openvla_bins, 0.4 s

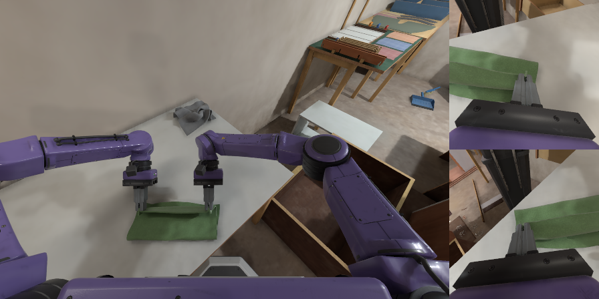R -53 189 565, 1 100 1, -100 1 0, 4. L -281 191 564, 1 100 1, -100 1 -1, 3. Base. Head 0 52. Camera 1427, 0 -62 -78

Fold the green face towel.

129 134 121 131 128 129 3 129 134 122 131 129 128 3 128 128 128 128 128
